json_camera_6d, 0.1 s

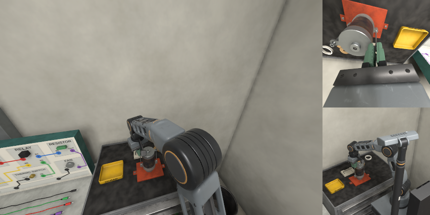R -122 247 603, 0 89 45, -82 26 -52, 7. Base. Camera 673, 0 -89 -46
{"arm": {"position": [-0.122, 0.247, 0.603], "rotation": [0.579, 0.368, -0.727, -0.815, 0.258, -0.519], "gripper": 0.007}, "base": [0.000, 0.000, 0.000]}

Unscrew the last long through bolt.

{"arm": {"position": [-0.121, 0.247, 0.603], "rotation": [0.895, 0.200, -0.399, -0.447, 0.402, -0.799], "gripper": 0.000}, "base": [0.000, 0.000, 0.000]}
